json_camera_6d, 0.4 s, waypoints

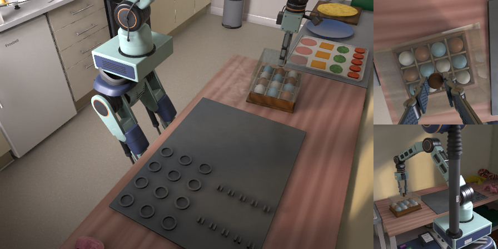R 361 -250 1114, -1 74 67, -39 62 -68, 29. Base. Camera 720, 0 -74 -67
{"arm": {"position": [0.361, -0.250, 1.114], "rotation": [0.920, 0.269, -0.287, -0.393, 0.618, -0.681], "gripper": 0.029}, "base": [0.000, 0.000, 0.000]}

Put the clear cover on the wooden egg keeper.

{"arm": {"position": [0.360, -0.234, 1.128], "rotation": [0.919, 0.267, -0.289, -0.393, 0.618, -0.681], "gripper": 0.000}, "base": [0.000, 0.000, 0.000]}
